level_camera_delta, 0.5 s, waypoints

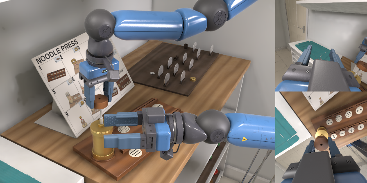R -101 454 735, -7 99 9, 79 0 62, 47. L -54 401 525, -100 0 -8, -8 0 100, 63. Base. Camera 670, 1 50 86, 100 -1 0

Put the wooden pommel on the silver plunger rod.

R502508497500500500487 L500501500
